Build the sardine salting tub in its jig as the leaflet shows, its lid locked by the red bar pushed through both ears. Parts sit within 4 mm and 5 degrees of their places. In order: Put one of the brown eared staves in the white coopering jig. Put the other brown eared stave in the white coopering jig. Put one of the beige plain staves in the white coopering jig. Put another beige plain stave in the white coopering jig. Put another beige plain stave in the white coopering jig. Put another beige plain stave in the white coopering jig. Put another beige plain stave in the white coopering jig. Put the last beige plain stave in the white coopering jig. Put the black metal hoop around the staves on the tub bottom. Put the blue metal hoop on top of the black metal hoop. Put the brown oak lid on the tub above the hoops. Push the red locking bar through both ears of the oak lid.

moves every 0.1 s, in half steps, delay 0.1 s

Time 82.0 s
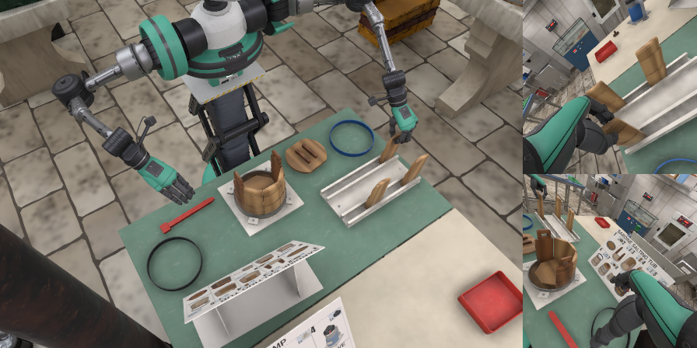C557 R430746403509599514583500445096t515488623i521606624m504606625r487607622l472604602e349714468 L615781469498600503447496584009t515465624i524441625m506440625r490460563l479461556e582699564

Lr500500497l500500498
Lr500500497l500500498
hold
Lr500499497l500499498
hold
hold
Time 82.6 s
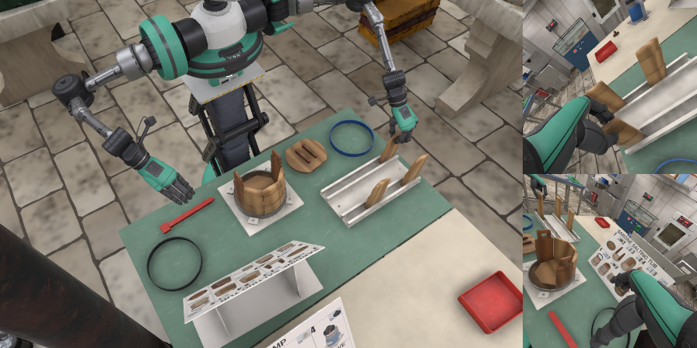C557 R430746403509599514583500445096t515488623i521606624m504606625r487607622l472604602e349714468 L615781469498600503447496584009t515465624i524441625m506440625r490460559l479460553e582699564

L500480500r500499499l500499498
L499460501
L492436500
L479422501500498500500r499499499
L448416500500492500500
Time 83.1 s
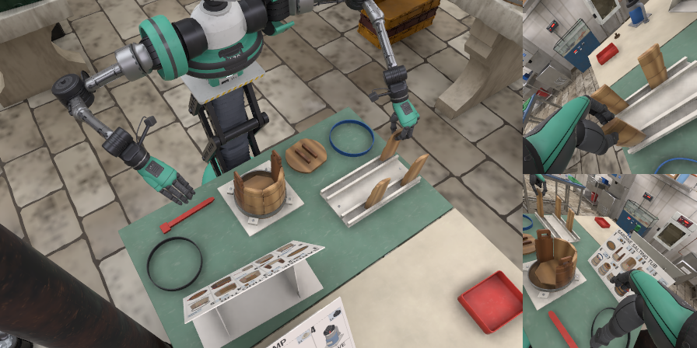C557 R430746403509599514583500445096t515488623i521606624m504606625r487607622l472604602e349714468 L614774469498600503447496584009t515465624i524441625m506440625r490459557l478458551e581698566

L416422502501488501500
L392440503501484501500
L381456503503482500500
L374474501503482500500e502488493
L371484501501482501500e503482477
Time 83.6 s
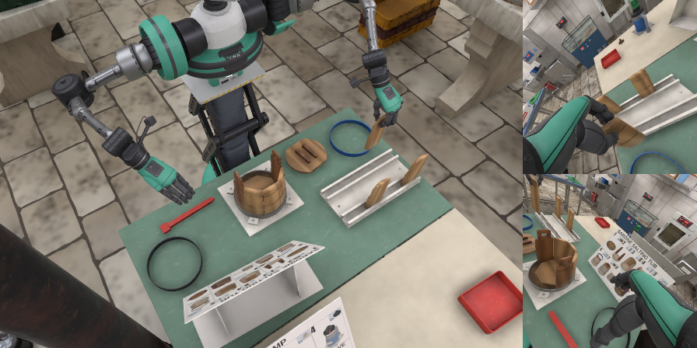C557 R430746403510599514583500445096t515488623i521606624m504606625r487607622l472604602e349714468 L593757470498600503438496578009t516465624i524441625m506440625r490458556l478458551e580696573

L370494503501482501500e506480466
L371502504501482501500e507484446
L371504504501482501500e505476427
L370506503501482501500e502476407
L371510501501482501500e497476392
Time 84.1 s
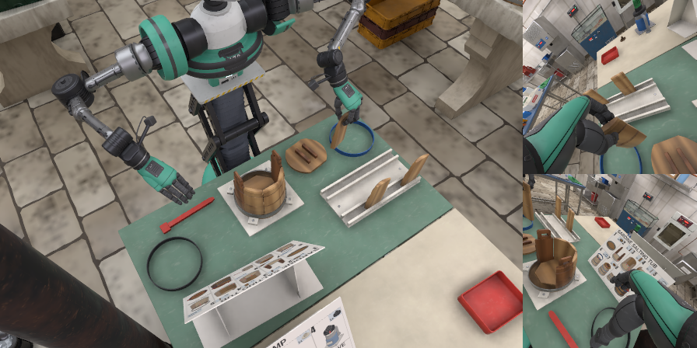C557 R430746403509599514583500445096t515488623i521606624m504606625r487607622l472604602e349714468 L558755471497600503425496566009t516465624i524441625m506440625r490458556l478458551e582690558

L371510498501482501500t500489497i499507498m500506498r500499500e484476374
L373510494501482501500
L372510487501480501500
L375512479501480501500
L376514472501482501500e418510354
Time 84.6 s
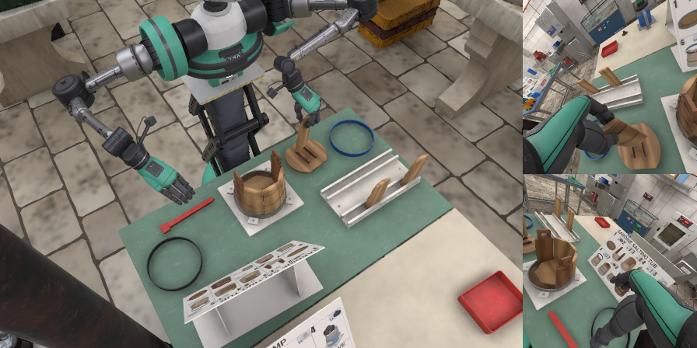C557 R430746403509599514583500445096t515488623i521606624m504606625r487607622l472604602e349715468 L528758470497600503416496554009t515465624i524441625m506441625r490457556l478458551e576687530

L378516465500482500500e410514368
L381516456500482500500e395508382
L387522448501482501500e388504400
L392520440500482500500e389508418
Re501504499 L397522433499484501500e394548433
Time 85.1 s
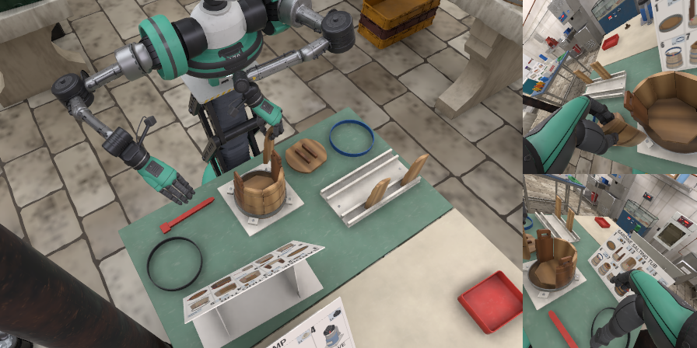C557 R430746403509599514583500445096t515488623i521606624m504606625r487607622l472604602e349714468 L498762460497600503408496539009t515465624i524441625m506441625r490457556l478458551e552689497

L401522428499484501500t502488496e404590448
L412520434499484501500e410594464
L428518445499486501500e418580478
L446512458499492501500e432552487
L463510469497494500500e449532493
